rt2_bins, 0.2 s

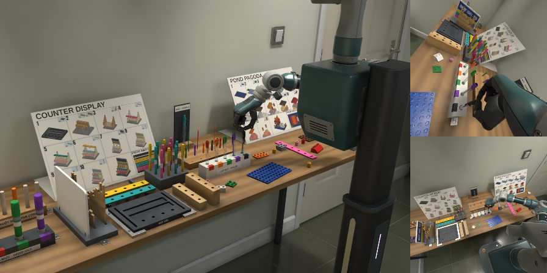R 491 -56 141, 3 2 -100, 42 91 3, 0, tips 17 38 106, 19 51 108, 6 44 71, -10 41 63, -22 40 56. Base. Camera -709 1152 785, 71 -60 -37, -64 -77 4

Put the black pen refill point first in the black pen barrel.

0 128 129 125 128 128 128 255 128 128 128 128 128 128 128 128 128 128 128 128 128 128 128 128 128 128
